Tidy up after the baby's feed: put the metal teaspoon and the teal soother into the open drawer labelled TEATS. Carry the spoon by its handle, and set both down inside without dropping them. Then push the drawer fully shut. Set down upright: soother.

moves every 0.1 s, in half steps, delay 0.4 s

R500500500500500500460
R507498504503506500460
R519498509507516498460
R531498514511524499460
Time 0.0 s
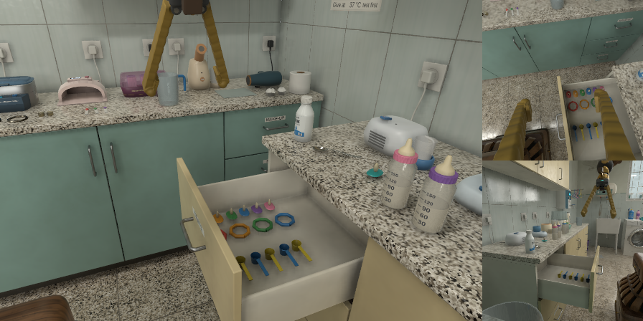C527 R470545427487589544593496536140

R539498516514530499460
R545498518514534496460
R545500518514534496460
R548502518514534496460
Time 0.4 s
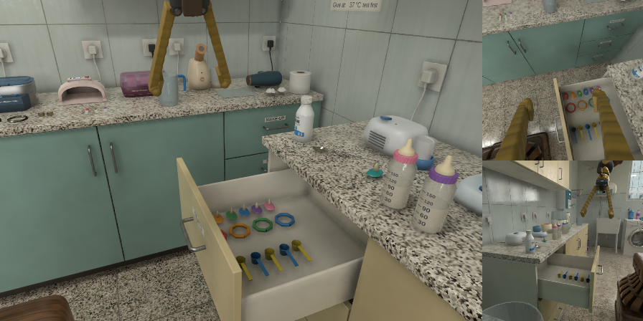C527 R474545429492587549597495526124

R549504517512536495460
R549506517512538495460
R551508515510536495460
R552510514508536497460
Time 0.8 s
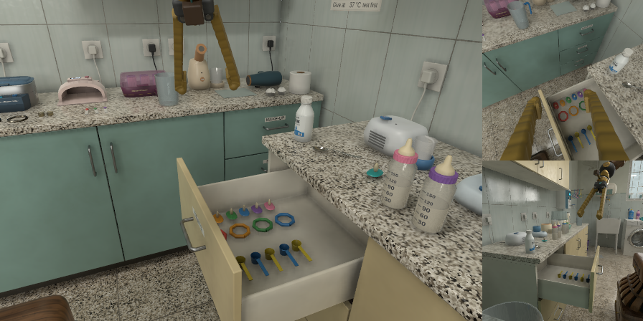C527 R486545434509580559600492496083

R552512514508538497465
R552514514507538495500
R552516514505536494500
R553514515505536494500
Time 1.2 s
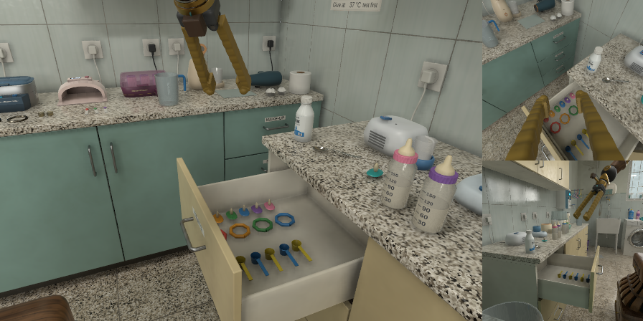C527 R496547437524576560596491472052

R552516514504536495500
R551516515504536495500
R553516515503538497500
R555516516501538496500
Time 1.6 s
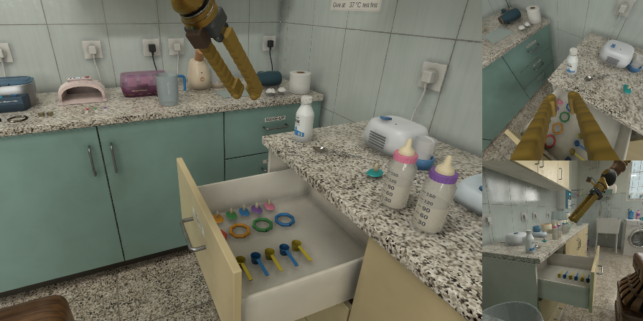C527 R509551440544573553582491444026

R556520515502538494500
R558518519504538495500
R559518520504536495500
R559518520502536494500
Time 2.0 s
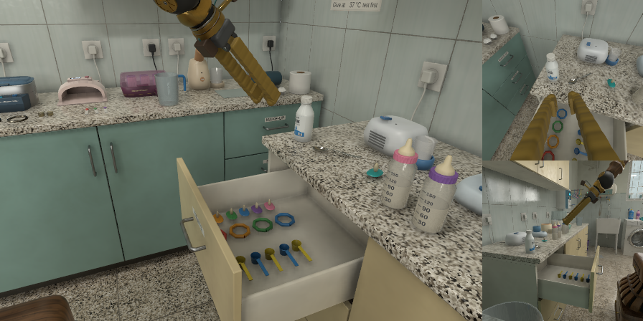C527 R521556443559571539563490423026

R561520522502538494500
R561522522504538495500
R561524522504536495500
R560528523504536495500
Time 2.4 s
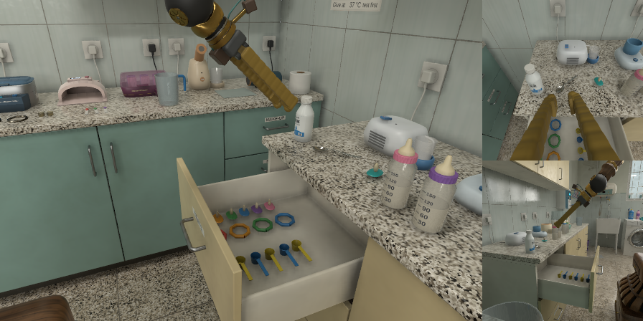C527 R534560448569569523539491408026

R560532523504536495500
R560536523505536494500
R560540523505536494500
R558546522504536495500
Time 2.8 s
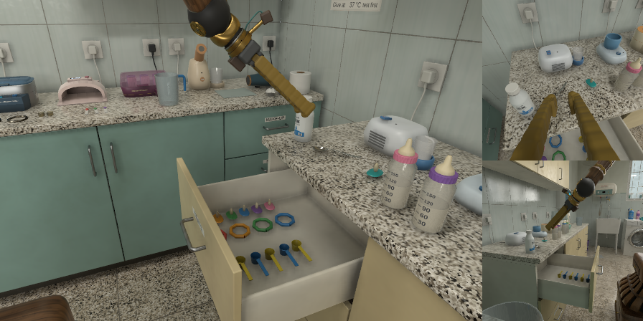C527 R548566453574567504511494401026

R558552519504534495500
R550552512504528495500
R539548507504518495500
R526534504503508497500
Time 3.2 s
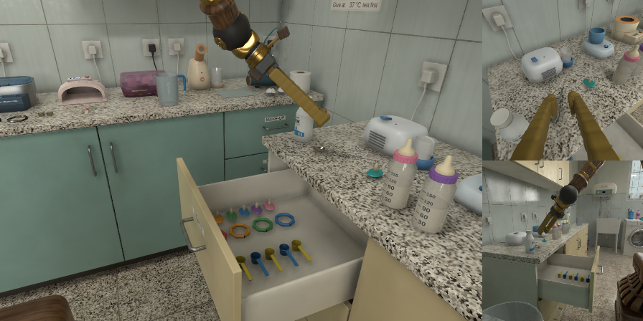C527 R560574457574566488487497401026

hold
R502500501501500498500
hold
R500500500
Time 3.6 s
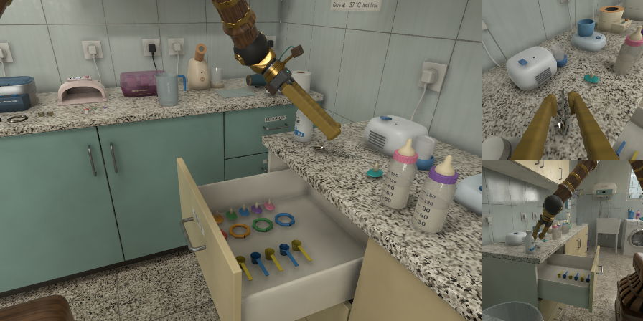C527 R568585459573565478472499404026

R503510500500502500500
R508526499500508500500
R513538498500510500500
R514544496498506499500
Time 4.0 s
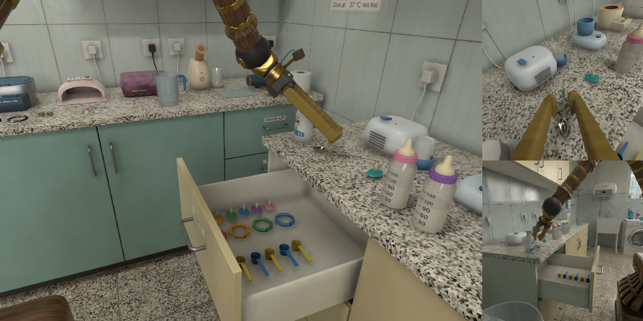C527 R569585459573565478471500404026

R514538496
R511528496500502500500
R507514498
hold
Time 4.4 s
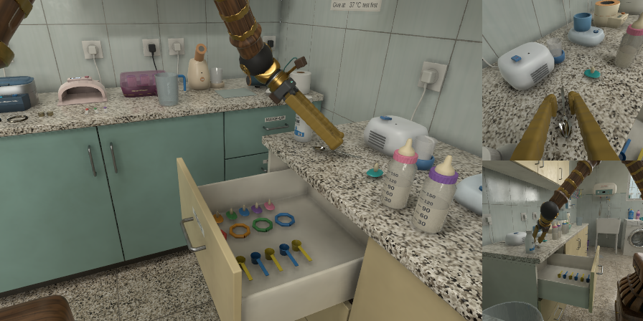C527 R572594459572564474466500406026

hold
hold
R503502500500500500490
R503500500500500500490
R501500498500500500490
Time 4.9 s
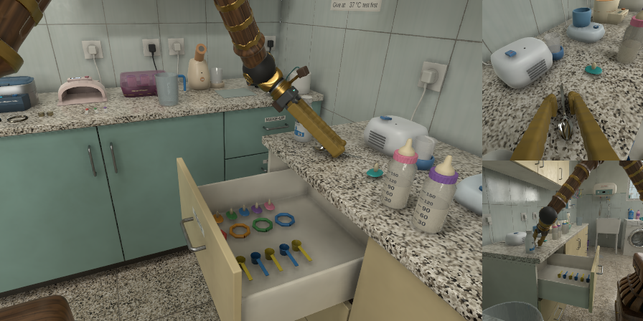C527 R573596458572564473465500406026

hold
hold
R501500498500500500476
hold
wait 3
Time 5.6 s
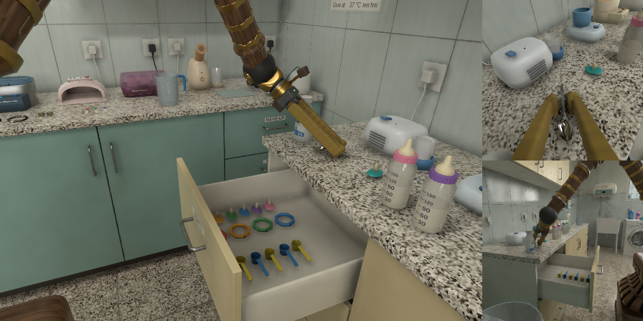C527 R573596458572564474465500406016

R500500500
hold
hold
hold
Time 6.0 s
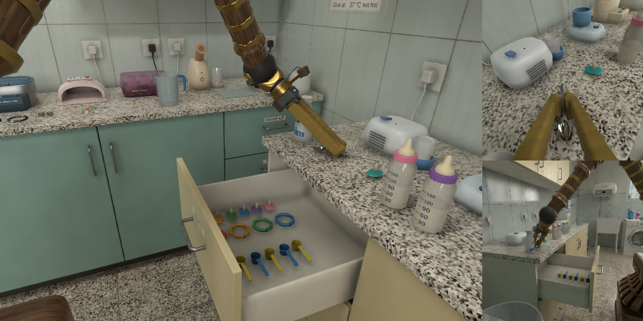C527 R573596458572565474465500406005

R500498500
R494488500
R489474504
R483462507
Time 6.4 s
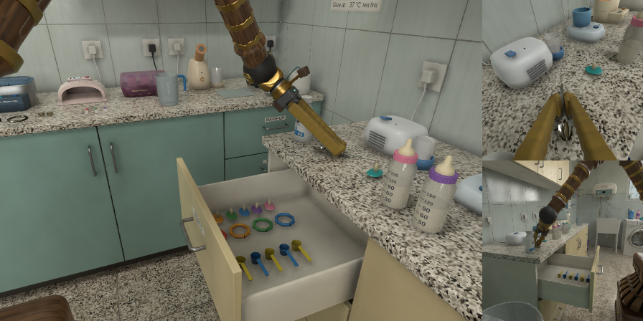C527 R573596458572564474465500406004

R482456508
R483460507
R488468505
R493482502
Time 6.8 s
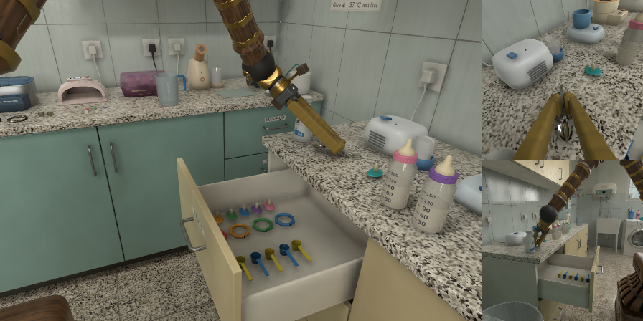C527 R571591459572564474465500406004

R498494499
hold
hold
R474494485498502499500
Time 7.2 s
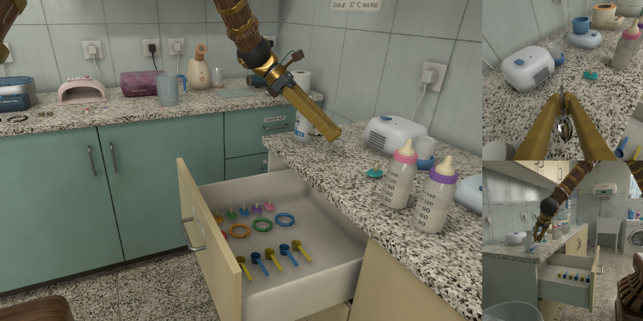C527 R568584460572565474465500406004

R444488470498504496500
R424488460497506495500
R413492453494510498500
R409502449494510500500
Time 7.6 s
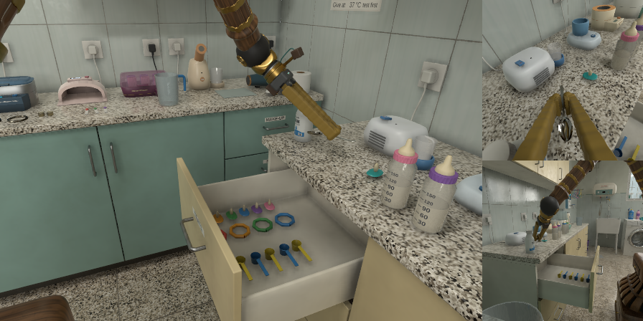C527 R564584458572564473465500406004

R409510446496510502500
R411522443496508505500
R416534444498508506500
R424548447499506507500
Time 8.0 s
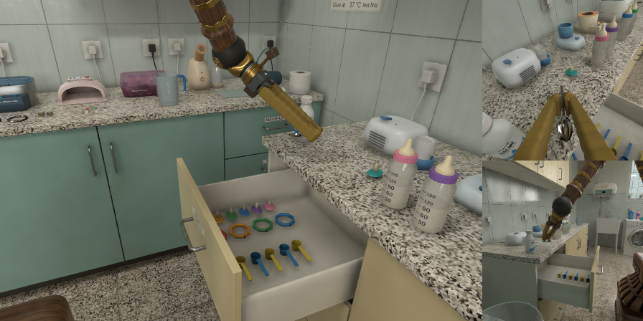C527 R545583447573561468460499408004

R434564450498504509500
R458582460498500509500
R484594473499496507500
R515594492502492504500
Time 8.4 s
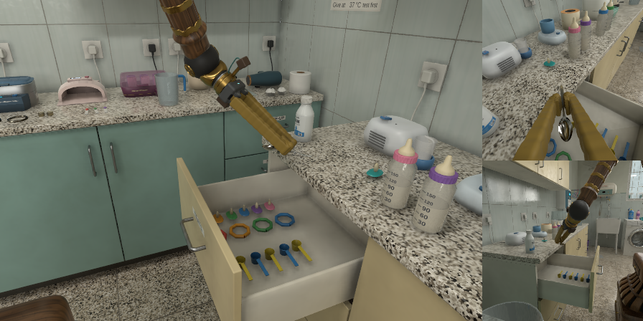C527 R527592436570562465458497409004

R540592509504488501500
R555588519503486500500
R558584525504484498500
R560582529504484498500
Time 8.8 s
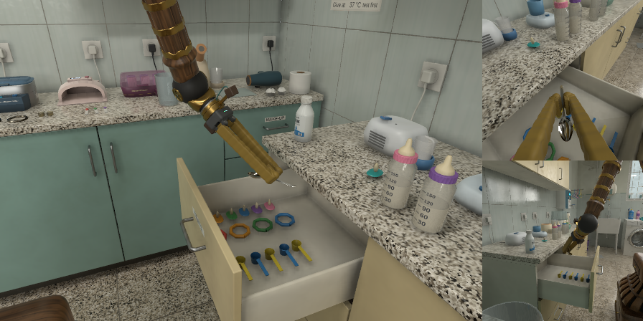C527 R526612432570564468461495408004

R560580529504484498500
R558582527504484498500
R553584525504484498500
R544582523504486498500
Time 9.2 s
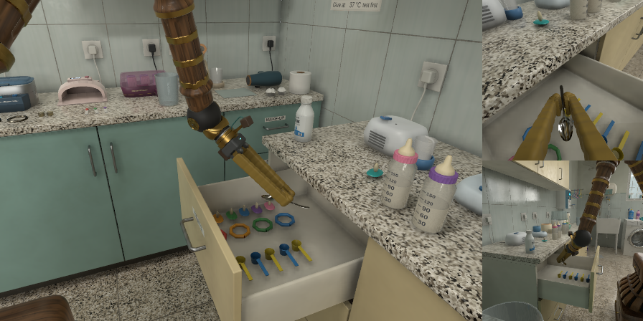C527 R540631437573564475471497405004

R537574519504488498500
R526562512503490500500
R516548509
R509532505
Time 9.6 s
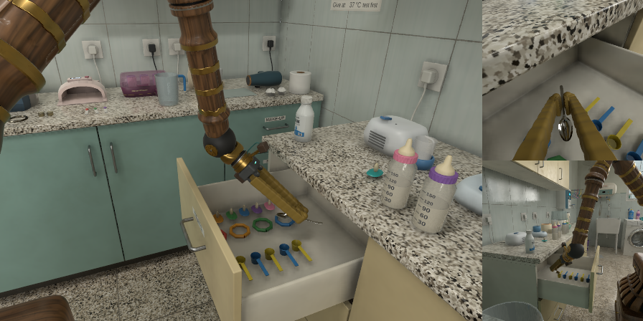C527 R549648442575564483479498402004

R504522501502498501500
hold
hold
R500500500
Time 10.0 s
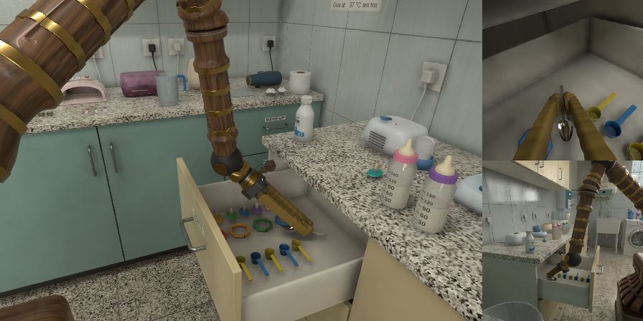C527 R554659443576564486483499402004

hold
R500500500500500500513
hold
hold
hold
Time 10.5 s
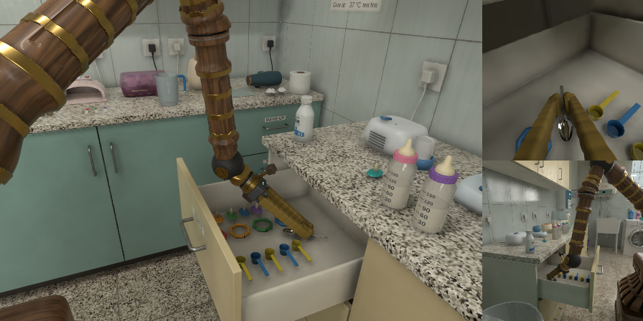C527 R554660444575564487484500401004

hold
hold
R500500500
hold
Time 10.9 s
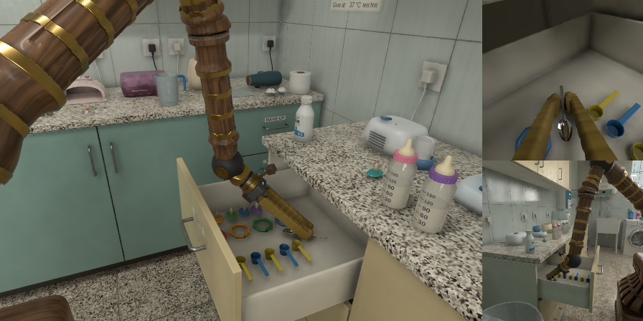C527 R554660443575564487484500401019

hold
R489470498
R477438493500502500540
R464418484500504500540
R453414475499506502540
R447412467500510503540
R445414460500512503540
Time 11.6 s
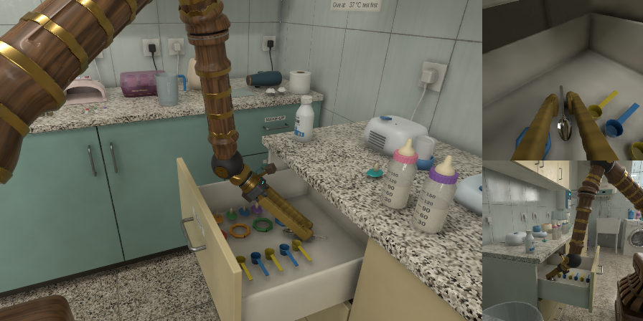C527 R552656443576564487484500401019

R445416454499512502540
R449414452499514502540
R460410452499514502533
R470406455499514502500
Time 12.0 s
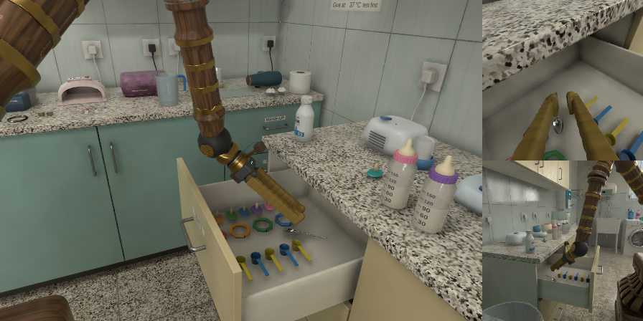C527 R541637437574565484479501402025

R486400461497516500500
R503398466498518499500
R528402477498518499500
R549406490498518499500
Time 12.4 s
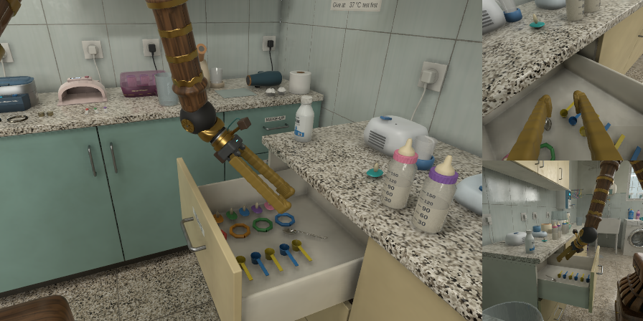C527 R531617427572566479471501404059

R568420501498518499500
R582436513498518499500
R595454519497518497500
R601466522498518496500
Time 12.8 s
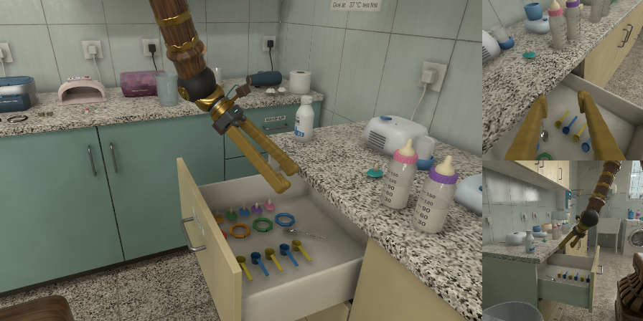C527 R534596421569566470460501408070

R603480522498518496500
R606490519498516499500
R602500515498514499500
R594508511500512497500
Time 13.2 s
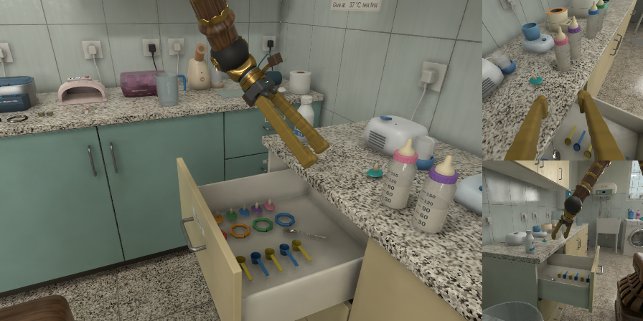C527 R553583424564566461447500415070

R575518502500508497500
R552522498500504497500
R527516497
hold
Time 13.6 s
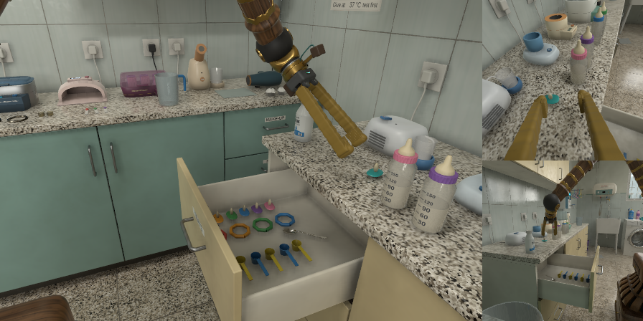C527 R576581428557566452436499423070

hold
hold
R505516497
R512534492
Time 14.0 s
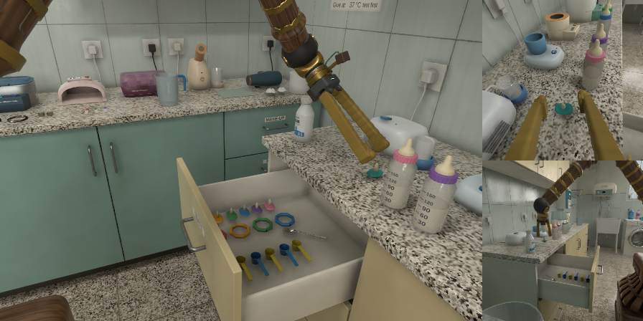C527 R585585427556566450434500425070

R515542489
R513540488
R511530488
R507520492
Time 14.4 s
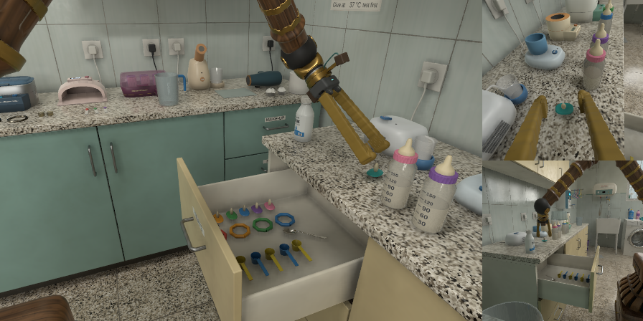C527 R586587427557566450434500425070

R503510497
hold
R500500500
R500500500500500500460
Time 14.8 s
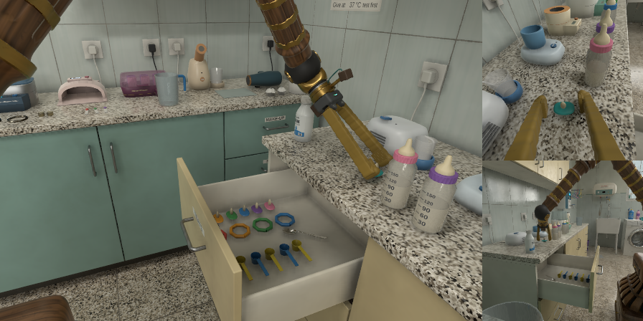C527 R589595425557566450434500425070

R500500500500500500460
R500500500500500500460
hold
R500498500500500500460
R500498500500500500460
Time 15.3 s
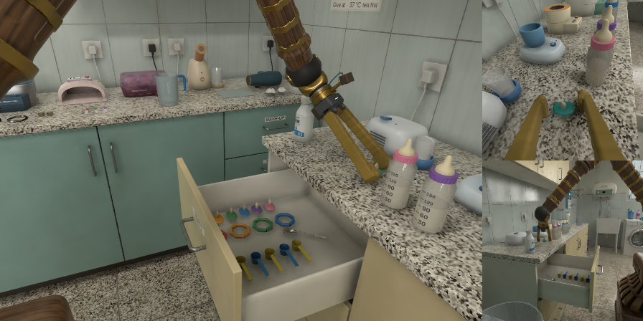C527 R589596424557566450434500425069

R500500500500500500490
R500500500500500500490
R500498500500500500490
hold
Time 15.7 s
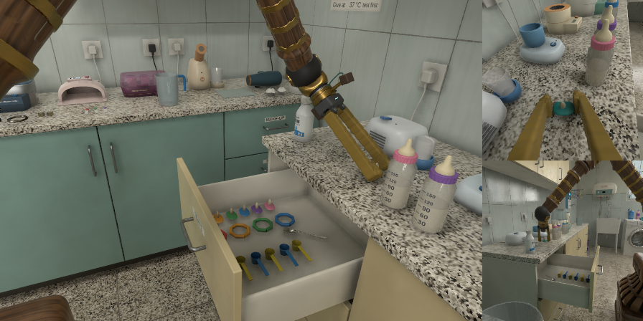C527 R589596424557566450434500425047

R496492502
R492480506
R489468509
R488460511
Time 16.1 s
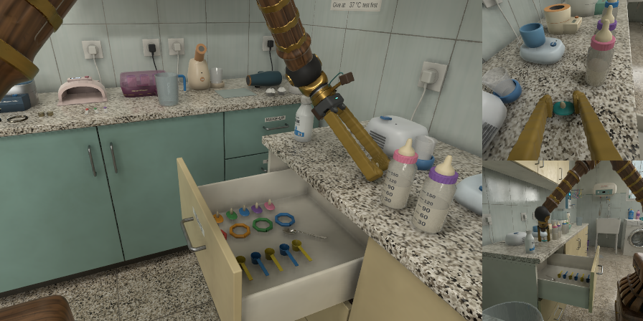C527 R589596424557566450434500425047

R487458512
R488462511
R492474506
hold
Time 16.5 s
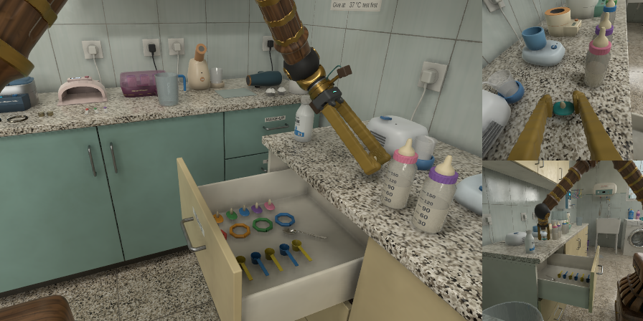C527 R587588427557566450434500425046

hold
hold
hold
R474492485
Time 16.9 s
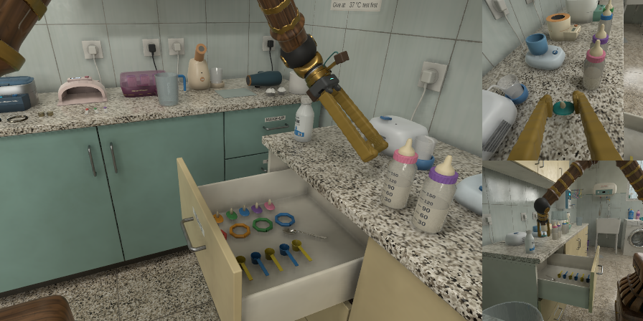C527 R585584428557566450434500425046

R447486469498500499500
R428486455
R418496444
R417504440
R417512437499502502500
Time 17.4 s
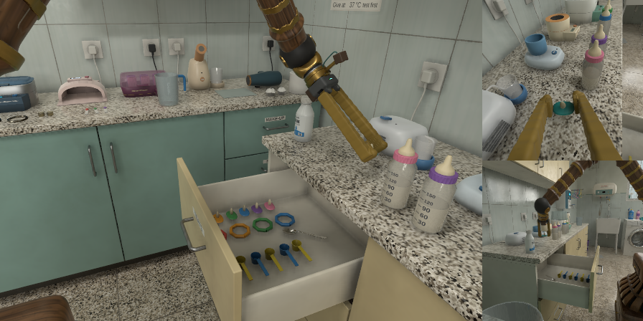C527 R581583426557565450434500425046

R419522437499500502500
R424532435500500503500
R429542435500500503500
R434550439500498503500
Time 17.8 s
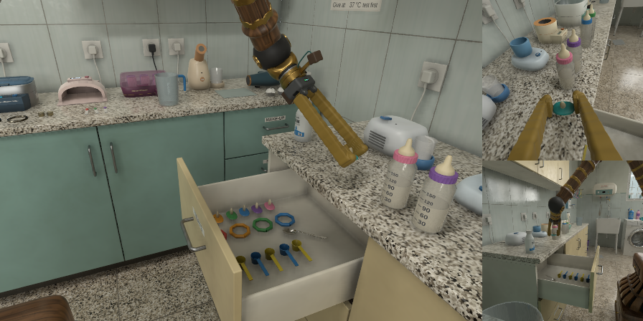C527 R564583414559564451435501424046

R443564444500498506500
R456576453500498506500
R481588470
R504598490500498503500
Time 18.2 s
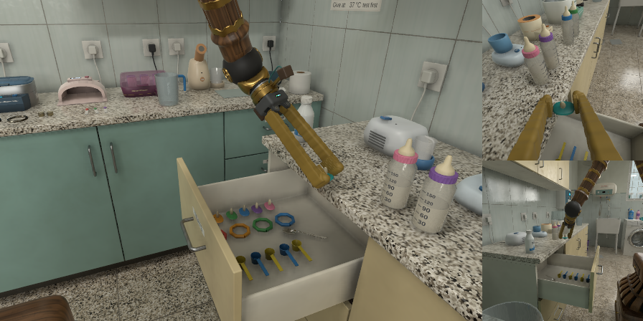C527 R545592398560564452437501422046

R523598507
R535594518
R542592521
R545590524
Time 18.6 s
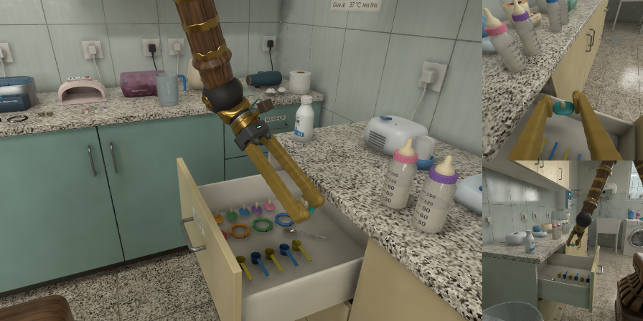C527 R540609391559565453438500421046

R545590524
R544588523501496498500
R538584520
R531576516
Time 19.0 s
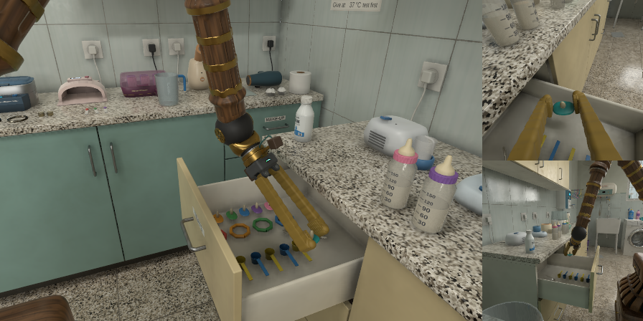C527 R549633395558566452438499422046

R522560511
R516546506
R509532502
R503522500
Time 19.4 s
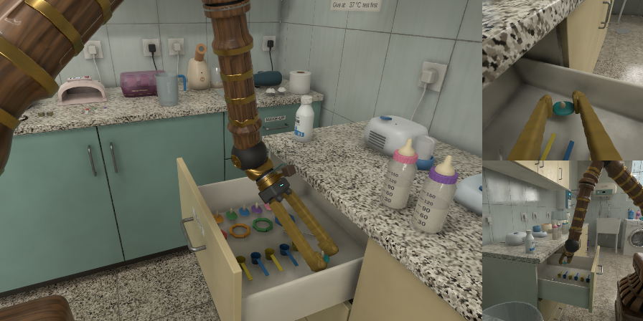C527 R557650399559565453438499421046

hold
R500502500
hold
hold
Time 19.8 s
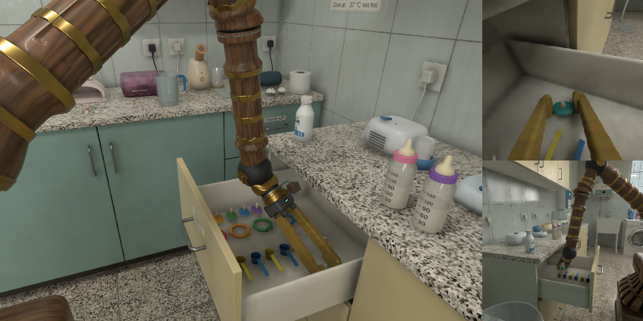C527 R560660401560566454439499421046

R498498499501500498515
hold
R500500500
hold
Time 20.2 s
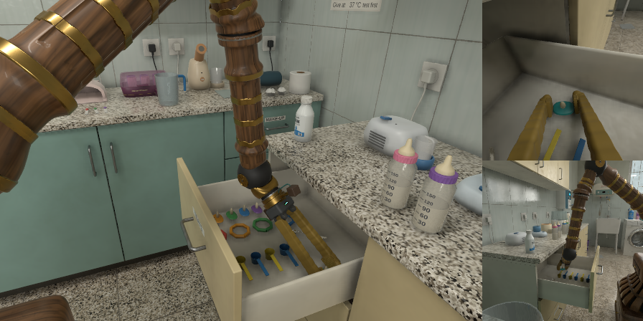C527 R560660401560566454439499421046

hold
hold
hold
hold
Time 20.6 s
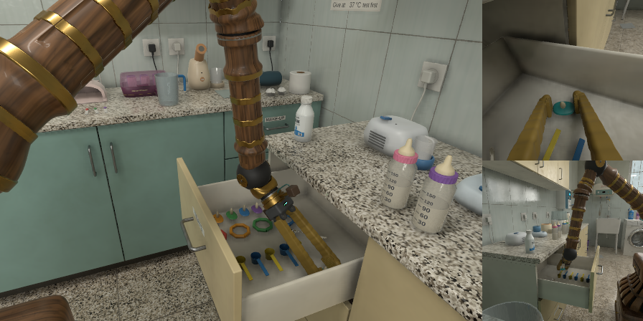C527 R560660401560566454439500421059

R490468505
R478438510499498502460
R457424513499496502460
R439420515500494500460
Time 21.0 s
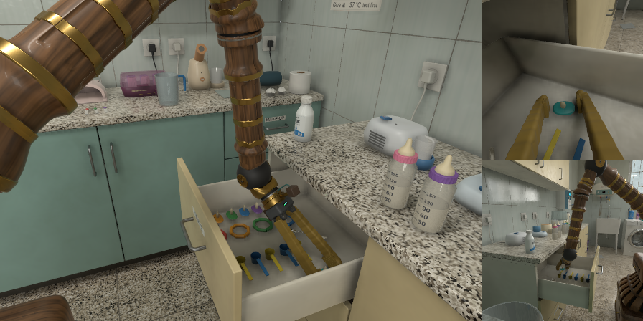C527 R560660401560566454439500421061

R427422516500492500500
R422428514499492502460
R417430512499492502460
R417430512500490503461
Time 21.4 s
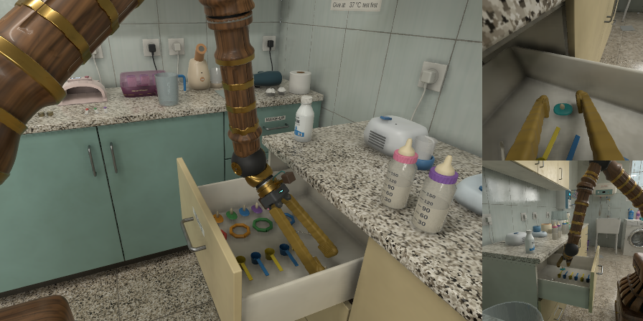C527 R553647403561566456442500419059

R417432512500490503500
R417432512499492502500
R417432512499492502500
R416432514499492502500
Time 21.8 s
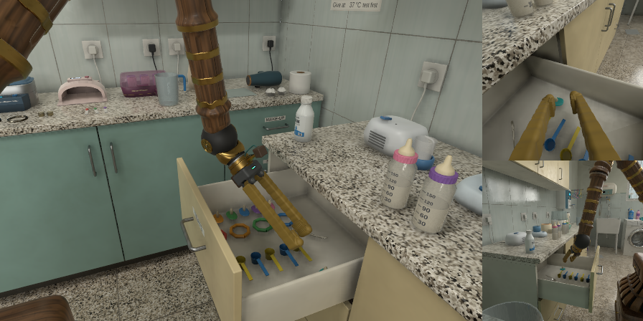C527 R533629406565566462449500414021

R414436513499492502500
R412440513499494502500
R407446512500494503500
R404452512500492503500
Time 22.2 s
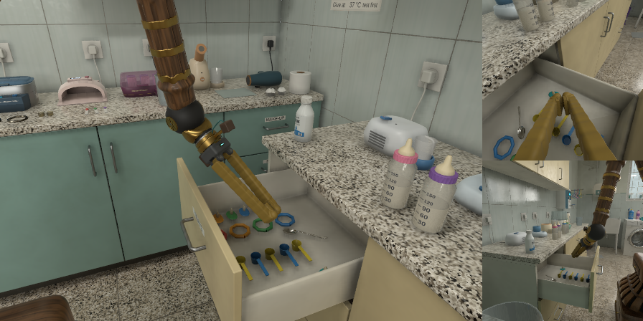C527 R514613409568566467456500410000

R400460511500492503500
R397470514500492503500
R396486515499492502500
R396504518499492502500
